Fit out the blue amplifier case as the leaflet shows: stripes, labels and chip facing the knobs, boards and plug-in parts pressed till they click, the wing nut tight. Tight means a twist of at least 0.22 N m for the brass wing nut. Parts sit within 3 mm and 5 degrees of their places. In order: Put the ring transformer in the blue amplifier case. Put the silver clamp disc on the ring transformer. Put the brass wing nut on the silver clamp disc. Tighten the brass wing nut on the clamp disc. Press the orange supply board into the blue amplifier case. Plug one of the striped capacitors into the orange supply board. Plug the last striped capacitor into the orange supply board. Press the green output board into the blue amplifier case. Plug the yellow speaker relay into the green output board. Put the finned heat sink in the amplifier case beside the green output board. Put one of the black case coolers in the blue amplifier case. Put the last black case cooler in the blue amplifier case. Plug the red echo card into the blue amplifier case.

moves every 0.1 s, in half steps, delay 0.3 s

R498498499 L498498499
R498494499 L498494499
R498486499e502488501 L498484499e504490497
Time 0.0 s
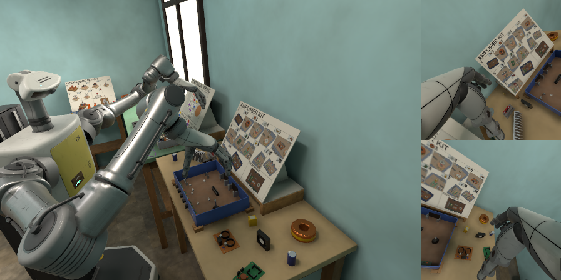C527 R488601397500600500600500505103t509490633i525612635m507613635r489613631e431582321 L467595528500600500400500495104t509510633i525388635m506387635r489387631e392589587

R498472499e502476501 L496472498e503476499
R496460498e502464501 L496460500e503464499
R496450500e503456504 L496450500e505456498
R498444499e503452504 L498444499e506452497
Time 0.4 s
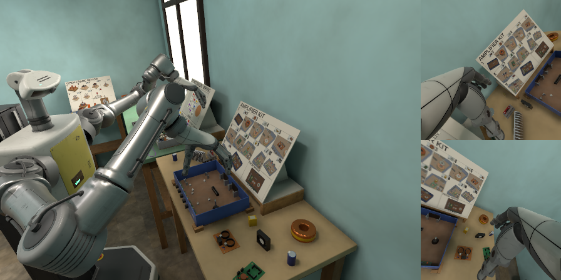C527 R488599397500600500600500505103t509490633i525612635m507613635r489613631e431581321 L467593528500600500400500495104t509510633i525388635m506387635r489387631e393588587

R498450499e503456504 L498450499e506456497
R498456499e502460501 L498456499e505462498
R498454499e502458501 L498454499e505460498
R496454498e502458501 L498452499e504456497
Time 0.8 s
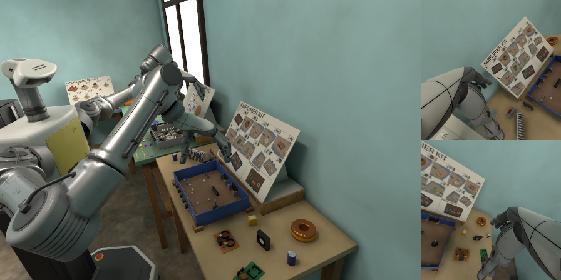C527 R488588397500600500600500505103t509490633i525612635m507613635r489613631e431571322 L467583528500600500400500495104t509510633i525388635m506387635r489387631e393579587

R496456498e502460501 L496454498e504458497
R496456498e502462501 L496456498e505462498
R498454499e504458502 L498456499e505460498
R498454499e503456504 L498452499e504456497
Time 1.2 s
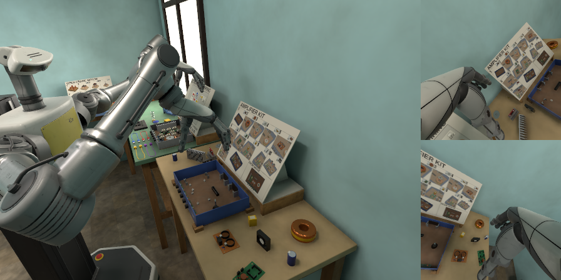C527 R488579397500600500600500505103t509490633i525612635m507613635r489613631e431562322 L467573528500600500400500495104t509510633i525388635m506387635r489387631e393569587

R498460499e502462501 L498458499e503462499
R496458498e502462501 L496458498e505464498
R498458499e502460501 L496458498e503462499
R498464499e502464501 L496466498e500464500
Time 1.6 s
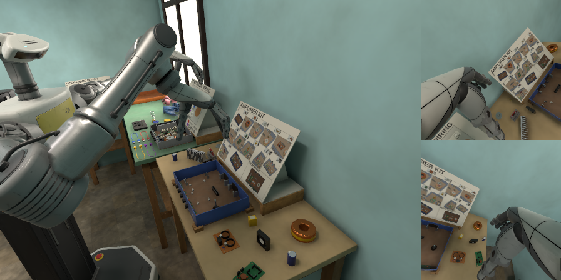C527 R488570397500600500600500505103t509490633i525612635m507613635r489613631e431553322 L467564528500600500400500495104t509510633i525388635m506387635r489387631e393560587

R496478498e502476501 L497478501e500476500
hold
R498498499
hold
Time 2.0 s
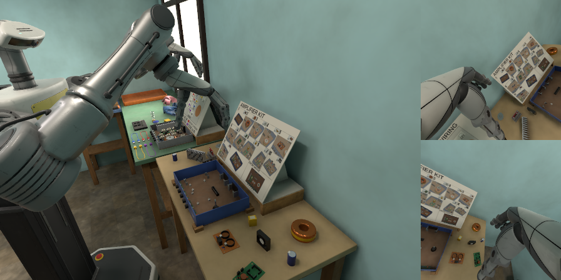C527 R488562397500600500600500505103t509490633i525612635m507613635r489613631e431544322 L467557528500600500400500495104t509510633i525388635m506387635r489387631e393551587

hold
L496496498
B501499502
B507494512
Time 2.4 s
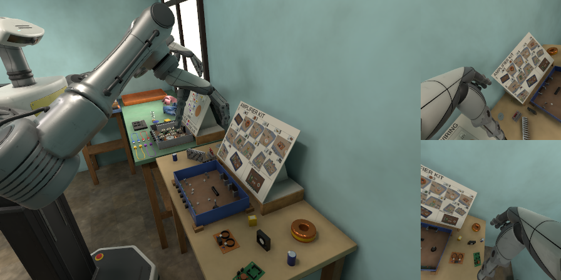C527 R488562397500600500600500505103t509490633i525612635m507613635r489613631e431543321 L467557528500600500400500495104t509510633i525388635m506387635r489387631e392550588

B518486528
B529478545
B537473557
B543470565
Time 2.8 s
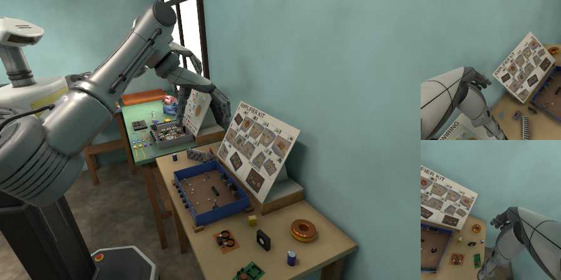C527 R490561400500600500600500508103t509490633i525612635m507613635r489613631e433543322 L465556530500600500400500493104t509510633i525388635m506387635r489387631e392550587

B544468567
B542470564
B536474556
B527480543
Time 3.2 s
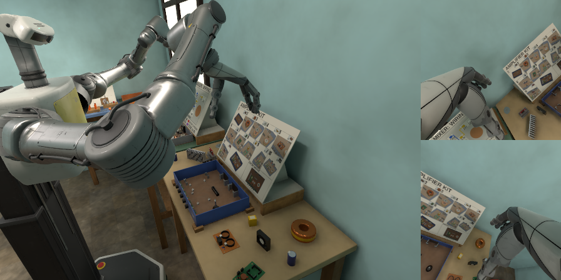C527 R514562417499600500597501524103t509490633i525612635m507613635r489613631e466543330 L467557541500600500403500476104t509510633i525388635m506387635r489387631e384550585

B516487527
R491494500
hold
hold
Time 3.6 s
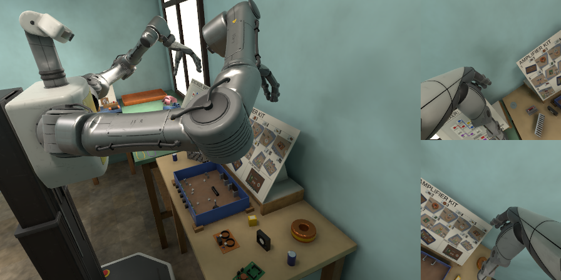C527 R529562435499600500592501539103t509490633i525612635m507613635r489613631e498543343 L465557551500600500408500462104t509510633i525388635m506387635r489387631e375550582

hold
hold
hold
hold
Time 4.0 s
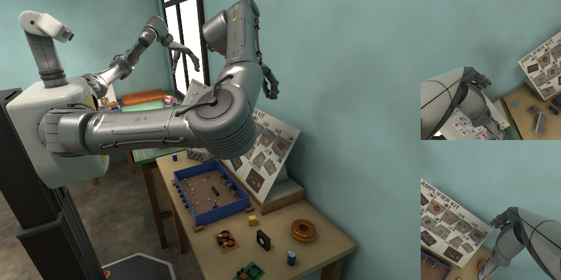C527 R529561436500600500592500539103t509490633i525612635m507613635r489613631e502543345 L463556551500600500408500461104t509510633i525388635m506387635r489387631e374550581

hold
hold
hold
hold
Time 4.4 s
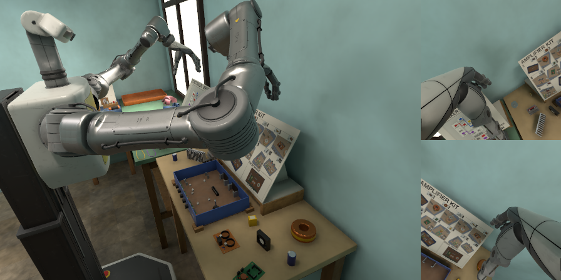C527 R530562436500600500592500539103t509490633i525612635m507613635r489613631e502543345 L465556551500600500408500461104t509510633i525388635m506387635r489387631e374550581

R497502501502500501500
R494506508504498505500
R488512523511496510500
R481520537518492516500e505524507
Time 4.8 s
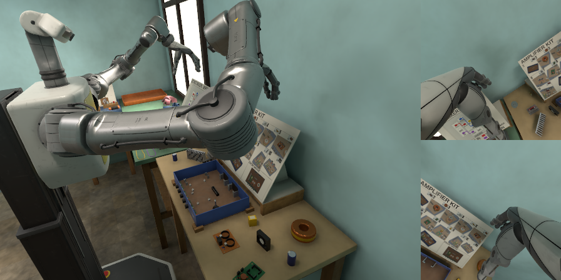C527 R529562436500600500592500539103t509490633i525612635m507613635r489613631e502543345 L464556551500600500408500461104t509510633i525388635m506387635r489387631e374550581

R474528550528492524500e504534505
R464528560537492533500e504546505
R451524567546494542500e504558505
R437510569554500553500e500564496
